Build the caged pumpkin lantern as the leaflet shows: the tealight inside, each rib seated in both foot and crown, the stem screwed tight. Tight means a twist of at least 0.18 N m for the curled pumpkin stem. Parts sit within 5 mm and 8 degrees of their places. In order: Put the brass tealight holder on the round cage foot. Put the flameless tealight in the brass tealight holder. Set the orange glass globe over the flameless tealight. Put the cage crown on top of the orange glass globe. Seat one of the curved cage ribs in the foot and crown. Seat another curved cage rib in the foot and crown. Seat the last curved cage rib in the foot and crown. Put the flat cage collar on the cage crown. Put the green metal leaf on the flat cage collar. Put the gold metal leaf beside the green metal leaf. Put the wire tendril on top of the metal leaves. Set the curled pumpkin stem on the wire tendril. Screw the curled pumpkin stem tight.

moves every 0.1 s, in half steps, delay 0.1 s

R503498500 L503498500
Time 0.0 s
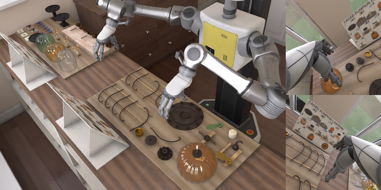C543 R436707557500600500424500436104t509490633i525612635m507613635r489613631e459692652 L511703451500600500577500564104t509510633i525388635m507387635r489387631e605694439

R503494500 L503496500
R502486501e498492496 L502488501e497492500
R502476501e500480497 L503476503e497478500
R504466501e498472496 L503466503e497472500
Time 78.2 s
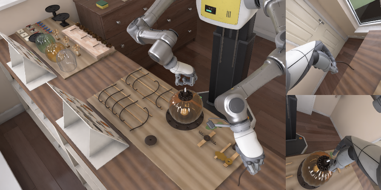C543 R529720499501600500600499492006t517535622i519567623m507547580r489543572e478688578 L569715382519598497475508596000t518457622i519441624m507453574r489462568e621652468

hold
R500500503
R500504503
R500508503
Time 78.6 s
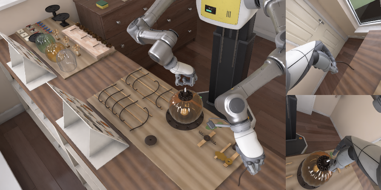C543 R529720498501600500600499492006t517535622i519567623m507547580r489543572e478688578 L569715382519598497475508596000t518457622i519441624m507453574r489462568e621652468

R500514503
R498520504500500503500
R498522504
R500520503
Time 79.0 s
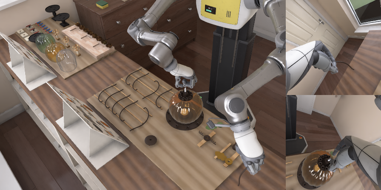C543 R529723498500600500600500492006t517535622i519567623m507547580r489543572e479690579 L569715382519598497475508596000t518457622i519441624m507453574r489462568e621652468

R500516503
R501510504
R501504504
hold
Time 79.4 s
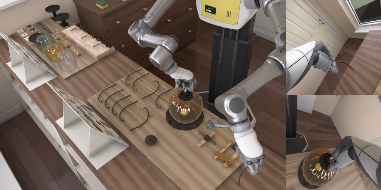C543 R529727498499600500600501492006t517535622i519567623m507547580r489543572e479692579 L569715382519598497475508596000t518457622i519441624m507453574r489462568e621652468

hold
Rt500502500i500499500
Rt501505500i500496500
hold
Rt501505500i500495500
Rt501505500i501495500
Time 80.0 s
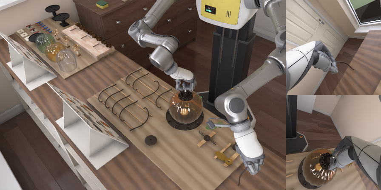C543 R529727498499600500600501492001t518539622i519564624m507547580r489543572e479692579 L569715382519598497475508596000t518457622i519441624m507453574r489462568e621652468

Rt501505500
Rt500501500i500499500
Rt501508497i501492496m500500498r500500498
Rt502515493i503485491m500500496r500500497
Rt502521490i504480488r500500497
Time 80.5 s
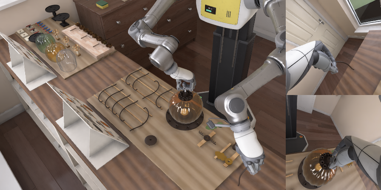C543 R529727498499600500600501492000t518542622i519561624m507547579r489544571e479692579 L569715382519598497475508596000t518457622i519441624m507453574r489462568e621652468

R500498503t502519490m500500497r500500497
R500498503499500498500t502518492i502483490m500500497r500500497
R497498503t501512495i501488494m500500497r500500497
Rt501509497i502492497m500500497r500500497
